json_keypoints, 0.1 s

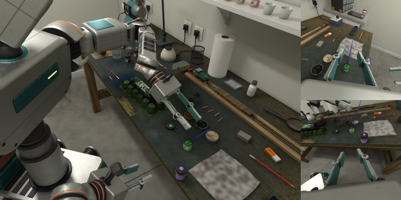R 515 -78 74, 40 75 -53, 88 -47 0, 47. L 647 129 156, 75 -43 -50, -50 -87 0, 50. Camera 642 -446 706, -19 75 -64, 97 25 0
{"right": {"points": [467.5, -167.4, 137.6, 485.5, -62.0, 73.7, 544.7, -93.3, 73.9]}, "left": {"points": [557.3, 180.6, 216.4, 629.8, 98.4, 156.3, 664.7, 159.1, 156.2]}}

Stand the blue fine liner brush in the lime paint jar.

{"right": {"points": [467.0, -167.4, 138.1, 485.1, -62.0, 74.1, 544.3, -93.3, 74.4]}, "left": {"points": [530.2, 196.4, 261.3, 602.7, 114.3, 201.1, 637.6, 174.9, 201.0]}}
